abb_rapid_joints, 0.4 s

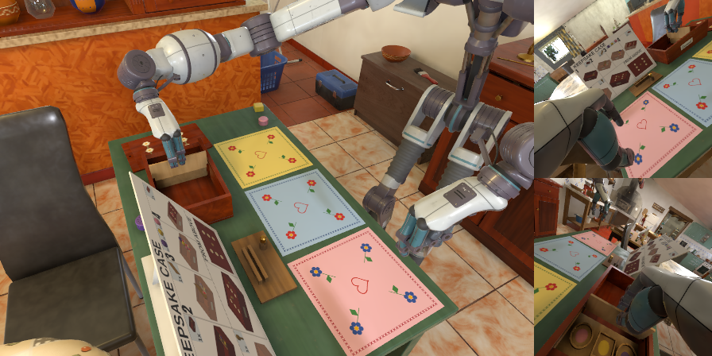R joints 64 50 -34 70 99 -82 -68, 746 -417 107, -4 12 -99, 30 95 10, 0, tips 22 48 153, 29 68 155, 6 68 154. L joints 70 68 -65 132 46 -61 43, 562 202 154, 0 -1 -100, -91 42 0, 32, tips 21 -22 153, 22 -95 155, 8 -55 93. Torso joints 491. Base. Camera 1063 295 695, -50 -55 -67, -74 68 0
T_ROB_R: MoveAbsJ [64.2,49.6,-33.5,70.1,98.6,-81.9,-68.2], vmax, fine, tool0;
T_ROB_R: g_MoveTo 0.0;
T_ROB_R: Set_thumb [21.5,47.7,153.0];
T_ROB_R: Set_index [29.2,67.6,154.9];
T_ROB_R: Set_middle [5.8,67.9,154.2];
T_ROB_L: MoveAbsJ [70.1,67.7,-64.7,132.4,45.8,-60.6,43.2], vmax, fine, tool0;
T_ROB_L: g_MoveTo 32.5;
T_ROB_L: Set_thumb [21.4,-21.8,152.8];
T_ROB_L: Set_index [21.6,-94.7,154.7];
T_ROB_L: Set_middle [8.1,-54.6,92.8];
Set_torso [491.1];
Set_base [0.0,0.0,0.0];

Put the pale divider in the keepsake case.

T_ROB_R: MoveAbsJ [64.0,49.3,-33.6,69.6,98.4,-81.7,-68.8], vmax, fine, tool0;
T_ROB_R: Set_thumb [22.6,63.7,147.0];
T_ROB_R: Set_index [29.1,55.3,149.7];
T_ROB_R: Set_middle [6.0,63.6,152.1];
T_ROB_L: g_MoveTo 32.7;
T_ROB_L: Set_thumb [20.7,-21.4,152.9];
T_ROB_L: Set_index [21.4,-95.2,154.5];
T_ROB_L: Set_middle [8.1,-54.7,93.0];
